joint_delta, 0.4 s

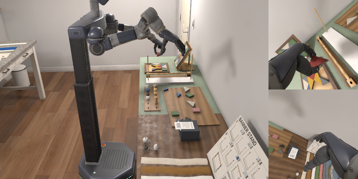R joints -8 107 63 74 -64 -101 -55, 546 -403 537, 3 0 -100, 100 -9 3, 96, tips 15 -12 123, 21 106 124, 4 106 125, -13 107 122, -28 104 102. L joints 93 81 -98 86 86 -44 -7, 459 501 221, 0 0 -100, -100 -1 0, 38, tips 15 -20 124, 24 -71 126, 6 -74 125, -10 -42 56, -22 -41 51. Torso joints 757. Base. Camera 504 -1753 1009, -11 88 -46, 99 11 -4

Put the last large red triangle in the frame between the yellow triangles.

R500500500501500500499500t500500500 L500500500501499500501486t500489498i499505499m500505499r500499500l500500500 B504487550
